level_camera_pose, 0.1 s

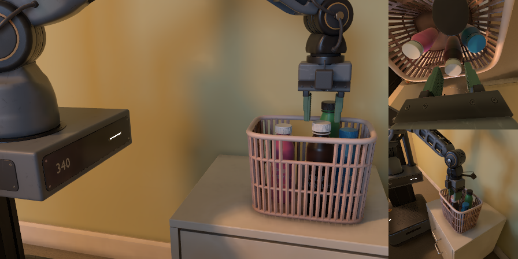R 250 185 752, 0 100 -1, 94 0 -33, 46. Camera 408, -1 27 96, 100 4 0
R563546438500600499594500467046

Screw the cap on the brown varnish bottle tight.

R562547438500600499594500467024
